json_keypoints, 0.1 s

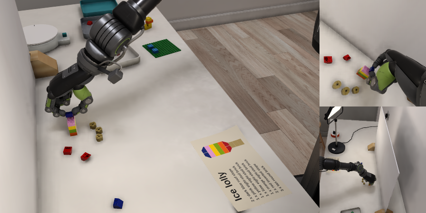R 686 -58 41, 5 0 -100, 100 0 5, 6, tips 19 34 97, 22 62 97, 7 50 63, -12 46 57, -26 44 53. Camera 581 559 520, -13 -78 -61, -98 18 -1
{"arm": {"points": [679.9, -58.0, 161.2, 673.1, -57.9, 40.7, 698.9, -57.9, 42.0], "thumb": [18.5, 34.0, 97.2], "index": [21.8, 62.2, 96.8], "middle": [6.6, 49.8, 62.9], "ring": [-12.0, 46.0, 57.3], "little": [-25.7, 43.8, 53.3]}}

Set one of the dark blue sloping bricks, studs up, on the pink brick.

{"arm": {"points": [679.2, -58.8, 158.7, 675.3, -58.7, 38.4, 695.3, -58.7, 39.4], "thumb": [18.5, 37.2, 95.3], "index": [21.8, 58.5, 95.4], "middle": [6.6, 49.8, 63.3], "ring": [-12.0, 46.1, 57.1], "little": [-25.6, 43.8, 53.3]}}
